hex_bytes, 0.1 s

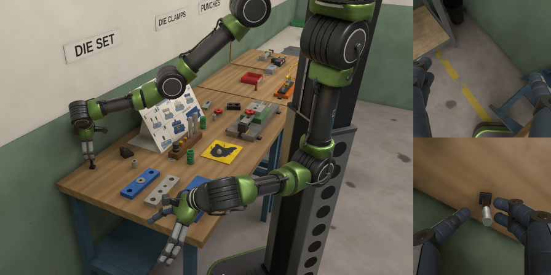R -451 808 1225, 1 100 0, 19 0 -98, 31, tips 0 -24 146, 12 23 146, -12 23 146. L -109 714 685, -63 74 -24, -36 0 93, 126, tips 0 75 145, 12 -74 147, -12 -74 147. Base. Camera 869, 1 50 86, 100 -3 0

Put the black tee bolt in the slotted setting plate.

7F7802825800800800CFE8008337E68007D27F38007D27F3800800800800800800000800800800800800800800800800800800800
